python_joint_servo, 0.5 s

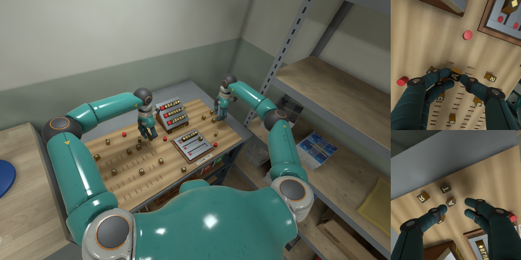R joints 92 49 -70 54 -90 89 20, 626 -271 932, 0 1 -100, -100 -8 -1, 32, tips 0 -25 145, 12 24 147, -12 24 146. L joints 101 51 -82 87 -78 83 -87, 513 129 941, -7 -4 -100, -79 -61 8, 12, tips 0 15 144, 12 -18 147, -12 -10 144. Torso joints 463. Base. Camera -64 138 1657, 61 -26 -75, -24 -96 14
right.servo_j([1.608, 0.852, -1.217, 0.944, -1.577, 1.554, 0.353])
right.gripper.move(0.032)
right.move_thumb(0.000, -0.025, 0.145)
right.move_index(0.012, 0.024, 0.147)
right.move_middle(-0.012, 0.024, 0.146)
left.servo_j([1.757, 0.890, -1.439, 1.511, -1.366, 1.444, -1.513])
left.gripper.move(0.012)
left.move_thumb(0.000, 0.015, 0.144)
left.move_index(0.012, -0.018, 0.147)
left.move_middle(-0.012, -0.010, 0.144)
torso.move(0.463)
base.move(0.000, 0.000, 0.000)

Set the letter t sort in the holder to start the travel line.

right.servo_j([1.620, 0.765, -1.231, 0.686, -1.592, 1.533, 0.168])
right.move_index(0.012, 0.025, 0.147)
left.servo_j([1.822, 0.556, -1.424, 1.288, -1.329, 1.464, -1.323])
left.gripper.move(0.000)
left.move_thumb(0.000, 0.009, 0.142)
left.move_index(0.012, -0.008, 0.144)
left.move_middle(-0.012, -0.011, 0.144)
